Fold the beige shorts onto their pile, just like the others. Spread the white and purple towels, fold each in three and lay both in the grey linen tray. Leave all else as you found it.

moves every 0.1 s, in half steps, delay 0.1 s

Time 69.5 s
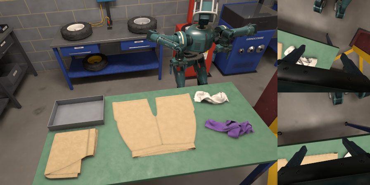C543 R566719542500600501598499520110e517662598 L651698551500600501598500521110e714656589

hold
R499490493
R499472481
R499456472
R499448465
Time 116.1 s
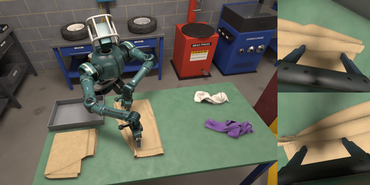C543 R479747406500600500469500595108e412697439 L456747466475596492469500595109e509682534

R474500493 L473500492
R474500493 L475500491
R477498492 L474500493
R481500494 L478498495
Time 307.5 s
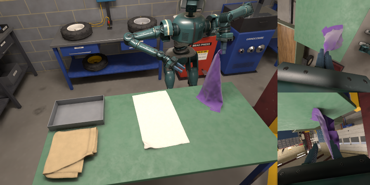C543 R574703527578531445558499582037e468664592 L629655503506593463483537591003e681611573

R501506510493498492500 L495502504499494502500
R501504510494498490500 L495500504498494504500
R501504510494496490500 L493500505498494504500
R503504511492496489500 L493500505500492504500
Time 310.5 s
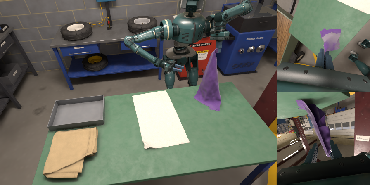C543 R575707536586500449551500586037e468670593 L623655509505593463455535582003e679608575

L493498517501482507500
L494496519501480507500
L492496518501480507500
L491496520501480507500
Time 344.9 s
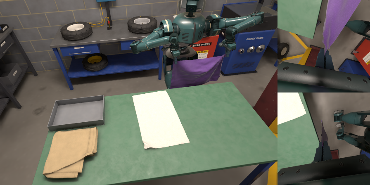C543 R561698545514599501488500599002e484668562 L667696558516599504479500598003e722635596

R492516493501500503500 L506514494503504474500
R493516492 L506512494503504474500
R493514492499500502500 L506510494504504477500
R492514493498500504500 L506510494503504479500
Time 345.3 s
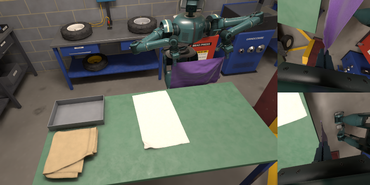C543 R559702543513599502488500599002e483669563 L668699557535593506482501598003e715632586

R494512494 L505510496502502480500
R496510495 L505508496501502482500
R496510495499500502500 L502508496502502485500
R497508496 L502506496502502488500
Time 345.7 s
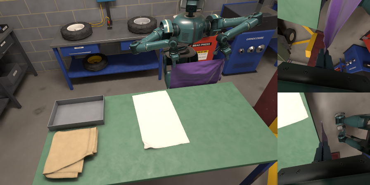C543 R558705542511599501488500599002e483669564 L669701556549587506484502599003e709631580

R498504499 L502504496502502492500
hold
R500500500
hold
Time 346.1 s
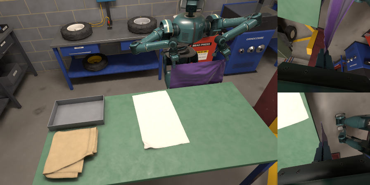C543 R558705541511599501488501599002e483670564 L669702555553585507485501599003e706631577

hold
hold
hold
hold
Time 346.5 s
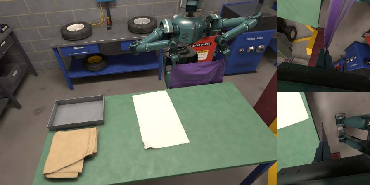C543 R558706541511599501488501599002e483670564 L669702555553585507485501599003e706631577

hold
hold
hold
hold
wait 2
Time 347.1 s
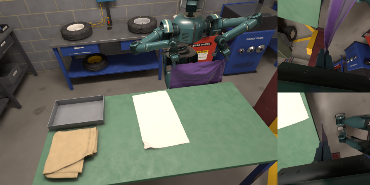C543 R558706541511599501488501599002e483670564 L669702555553585507485501599003e706631577

hold
hold
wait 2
R500504500 L500502500
R500514500e501512498 L500514500e499506502
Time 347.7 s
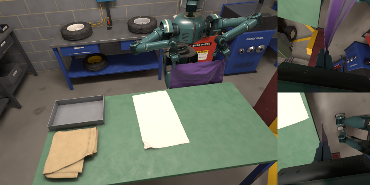C543 R558706541511599501488501599002e483670564 L669702555553585507485501599003e706631577

R500528500e501528498 L500528500e499522502
R500540500e500540500 L500540500e500538500
R500550500e499544502 L500550500e499546497
R500550500e499544502 L500550500e501546498
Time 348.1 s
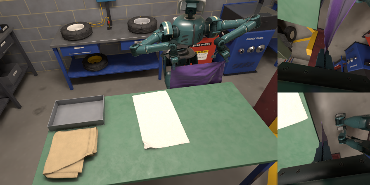C543 R558711541511599501488501599002e483675564 L669707555553585507485501599003e706636577

R500544500e500542500 L500542500e500542500
R500542500e500542500 L500542500e502542501
R500542500e500542500 L502544501e500542500
R500540500e500542500 L500542500e500540500
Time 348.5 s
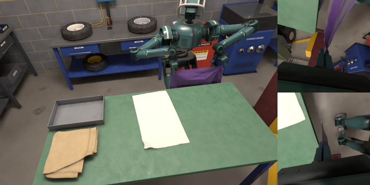C543 R558722541511599501488501599002e482685564 L669718555553585507485501599003e706645576

R500538500e501540498 L500538500e500540500
R499540502e501540498 L500538500e502540501
R500540500e501540498 L500538500e502540501
R500532500e501538498 L500532500e501536503
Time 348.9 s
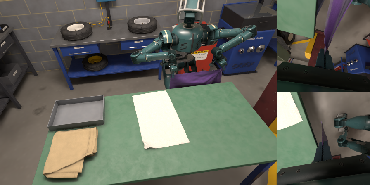C543 R558731541510599501488501599002e482694564 L669727555553585507485501599003e706654577

R500520500e502528496 L500520500e500526504
L500508500
hold
hold
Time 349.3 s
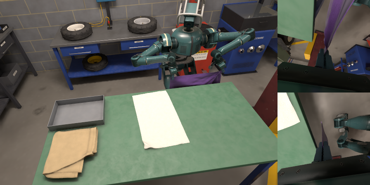C543 R558736541511599501488501599002e483700564 L669731555553585507485501599003e706660577

hold
hold
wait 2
R500502491 L502502492
R502504480 L503504481
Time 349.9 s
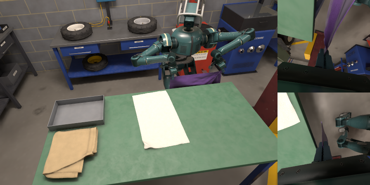C543 R558735541511599501488501599002e483700564 L669731555553585507485501599003e706660577

R505504475502500501500 L505504475
R504504472 L506504473
R505504471 L505506471
R504506468 L506506469
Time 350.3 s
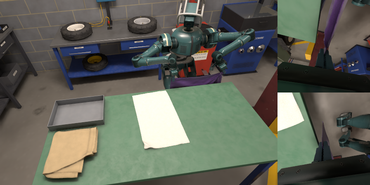C543 R558736536510599502488500599002e485700562 L670732550553585507485501599003e706661576

R506506464 L506506464
R507506463 L507506463497500501500
R506506460 L507506463
R506506460500500500500 L508506461
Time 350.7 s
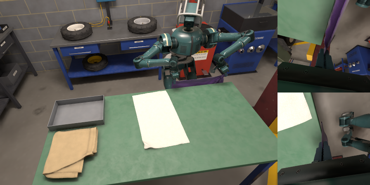C543 R560738529510599502488500599002e488702558 L672734543553585507484502599003e704662574

R506506460502500501500 L507506458502502501500
R506508460504500500500 L507506458504502500500
R506508460506500501500 L506508460504500500500
R506508460506500501500 L506508460506500501500
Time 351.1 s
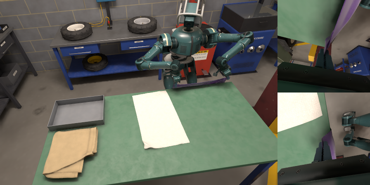C543 R561739521510599503487498599002e492703554 L673735535552585507485501599003e702664571

R508506461506500501500 L506506460508500502500
R507506463509500500500 L506506460509500500500
R506506464509500500500 L507506463507502499500
R506506464506500501500 L506506464506502501500
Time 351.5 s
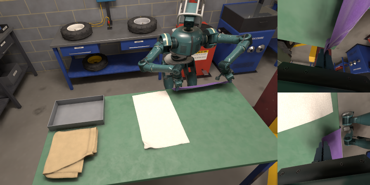C543 R563740511509599510488491599002e498703550 L675736525551585513485494599003e698667567

R505506466506500501500 L505504466506500501500
R506506469506500501500 L504504468506500501500
R505504471504500500500 L505506471506500501500
R503504474504500500500 L506504473504500500500
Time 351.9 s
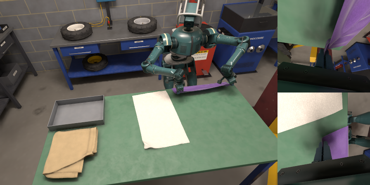C543 R564742505509599515488486598002e505703545 L676737518551584517485489598003e693670564

R503504479504500500500 L504504477504500500500
R503504481504500502500e517488489 L503502479504502500500
R502502488e508484493
Re500494500
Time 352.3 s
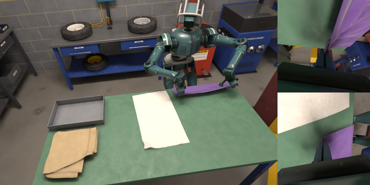C543 R564742499508598518488483598002e509702543 L677738513551584520485485598003e689672561

L500500500
hold
hold
hold
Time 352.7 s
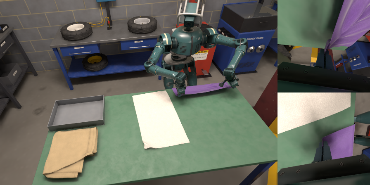C543 R565742498508598519488482598002e510701543 L677738512551584520485485598003e689672561

hold
hold
hold
B504500500
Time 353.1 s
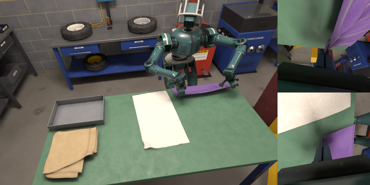C543 R565742498508598519488482598002e510701543 L677738512551584520485485598003e689672561

B515499500
L501502498 B529499500
B543498500
R501502498 L501504498502498501500 B553498500
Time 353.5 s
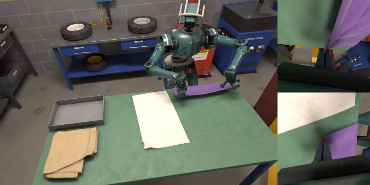C543 R565742493508598518488483598002e510701536 L677738506551584520486485598003e690672554

B557497500
B556497499
B550498499
L500498500 B540499500
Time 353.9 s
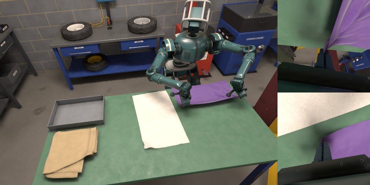C543 R568743468508598519488482598002e512701513 L680739482550584521485485598003e692672530

B526499500
B511499500
hold
hold
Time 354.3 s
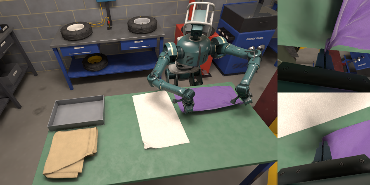C543 R569743456508598519488482598002e514701500 L681739469550584521485484598003e693672518

hold
hold
hold
hold
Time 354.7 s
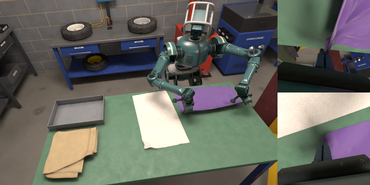C543 R569742457508598519488482598002e514701501 L681738470550584521485485598003e693672518

hold
R501504494502500501500 L500506496502500501500
R501508489504500500500 L501510494504500500500
R502510483504500500500 L501516489504500500500
R502510480504500500500 L501516489506500501500
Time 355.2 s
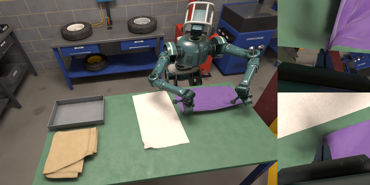C543 R569744455508598521488480597002e515701500 L681740469550584523485483597003e692673517

R504512480506500501500 L502518488507502499500
R503514479506500501500 L502520488507502499500
R503512479506500501500 L502518488506500501500
R503510481504500500500 L502518488506500501500
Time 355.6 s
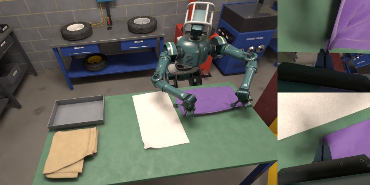C543 R570746450507597525488476596002e521701497 L682744466550582527485478596003e688677515

R502510483504500500500 L503516490504500500500
R501510487504500500500 L502512492504500500500
L501506494
hold
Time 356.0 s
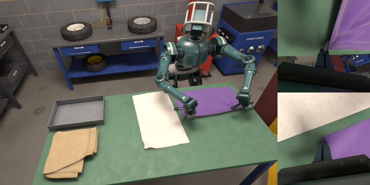C543 R570748447507596528488472595002e527701496 L682747464549582530485474595003e685681513

R500500500
hold
hold
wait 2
R501500498498500499505 L500500500497498501510
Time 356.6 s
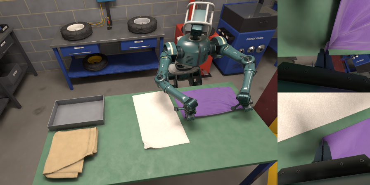C543 R570748447507596528488473595002e527701495 L682747463550582530485474596003e684681513

R501500498496500500500 L500500500495498502504
R500500500496500500504 L500500500495498502503
R498500499497500501500 L498500499496498503500
R499500497497500501503 L499500497496498503503
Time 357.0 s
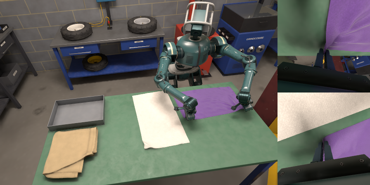C543 R570748447507596526488475596006e526701496 L682747464548583528484477596006e686681514

R501498498496500500500 L501500498495498502500
R499498497496500500503 L501498498493498501500
R499500497495500502500 L499498497495496502500
R501500498495500502503 L499500497494496503506
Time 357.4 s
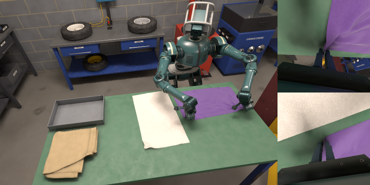C543 R570748446507597523488478597011e525701496 L682747463547585525483481597009e687680514

R501500498496500500500 L501502498494498503500
R501500498496500500503 L501500498494498503503
R499500497496500500500 L499500497492496502500
R499500497495500502504 L499500497492496502503
